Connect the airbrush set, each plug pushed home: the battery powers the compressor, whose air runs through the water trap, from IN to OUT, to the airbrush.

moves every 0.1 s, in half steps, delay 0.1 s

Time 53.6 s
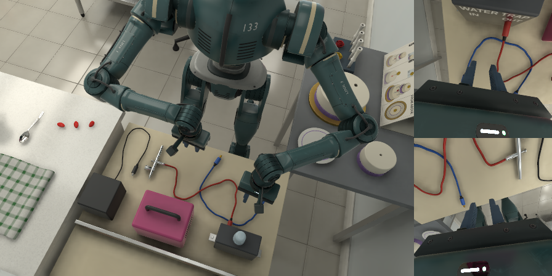C561 R505739376506599513410500544029e433694404 L552744333498600493409501542031e621692370

R590548498523516486500 L583532562552516474500
R570552498516512487500 L565540548540512477500
R544552498510506491500 L541544532526508485500
R520548498504504495500 L522542515514504493500
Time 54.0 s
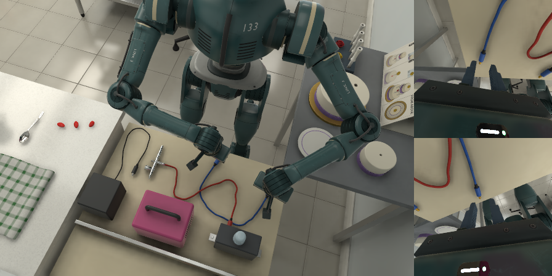C561 R523749376517594528415499553029e449702400 L568751345516595526415500552031e623692371

R507536499 L509536506
R502524501 L501524503
R500512500 L499512502
L500504500
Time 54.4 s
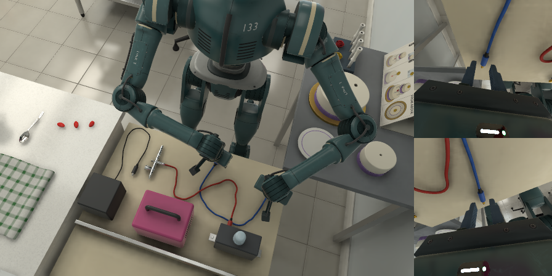C561 R525756375518594529416500554029e452705401 L570757346518594530415500553031e622695372

hold
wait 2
L498504499500502500500
L497510497
L497512497498502499500
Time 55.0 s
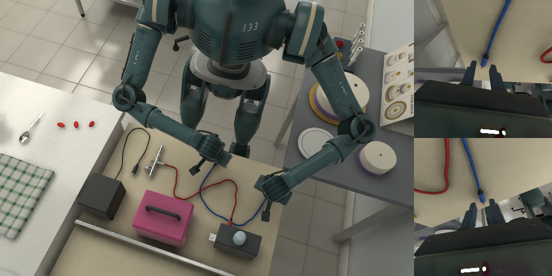C561 R525757375518594529416500554029e452706401 L570758346518594530416500553031e621695372

L499510497498502499500
L498510499
L498512499
L500512500
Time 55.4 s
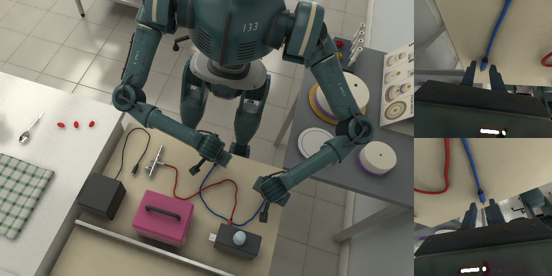C561 R525757375518594529416500554029e452706401 L569760345519594529416500554031e620696372

L500512500
L500510500
L500510500
L500500500
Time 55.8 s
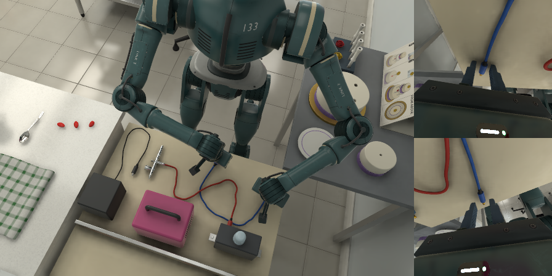C561 R525757375518594529416500554029e452706401 L569763345519594529416500554031e620697372

hold
hold
hold
hold
hold
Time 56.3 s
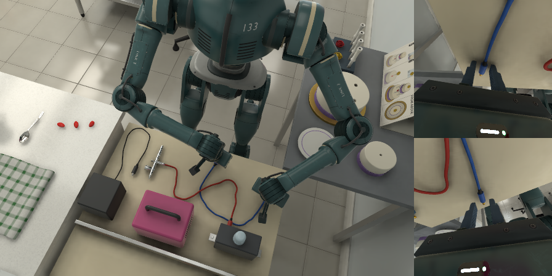C561 R525757375518594529416500554029e452706401 L569763345519594529416500555031e620697372

hold
R500502500
R500508500
R502512501500502500500
R502512501
R500512500500502500500
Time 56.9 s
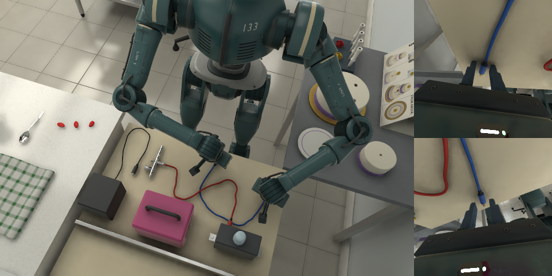C561 R525758375519594529416500555029e452706401 L569763345519594529416500554031e620697372

R500512500
R500512500
R500510500
R500510500
